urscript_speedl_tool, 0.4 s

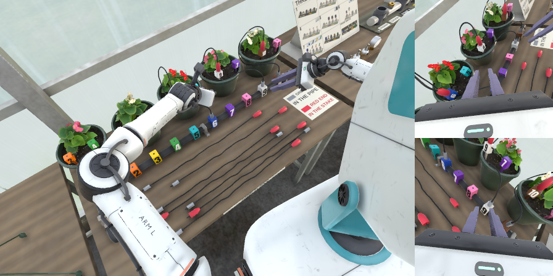R 209 719 734, -69 66 31, 25 -18 95, 30. L -77 621 629, 18 67 72, 93 13 -36, 26. Base. Camera 813, -10 83 55, 99 12 0

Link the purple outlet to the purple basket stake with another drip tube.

speedl(in_tool([-0.009, -0.035, -0.034, 0.20, -0.54, -0.45]), a=5) # right
rq_move(195) # right
speedl(in_tool([-0.149, 0.000, -0.101, -0.14, -0.58, 0.30]), a=5) # left
rq_move(203) # left
set_base([0.000, 0.000, 0.000])
